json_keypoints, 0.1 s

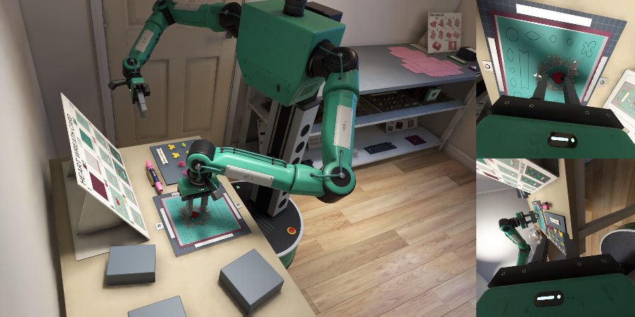R 487 -282 944, 29 85 -44, -15 -41 -90, 31. L 607 199 888, 0 0 -100, 94 -33 0, 32. Base. Camera 1092 727 1666, -61 -50 -62, -71 69 14
{"right": {"points": [452.5, -384.2, 996.7, 490.7, -271.3, 967.3, 483.1, -292.4, 921.2]}, "left": {"points": [607.0, 199.1, 1007.5, 631.7, 190.6, 887.5, 582.6, 207.8, 887.5]}, "base": [0.0, 0.0, 0.000]}

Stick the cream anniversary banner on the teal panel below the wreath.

{"right": {"points": [452.3, -384.1, 996.7, 490.6, -271.4, 967.2, 483.1, -292.5, 921.2]}, "left": {"points": [597.3, 202.4, 1007.7, 621.8, 194.0, 887.7, 572.7, 211.2, 887.8]}, "base": [0.0, -0.1, 0.000]}
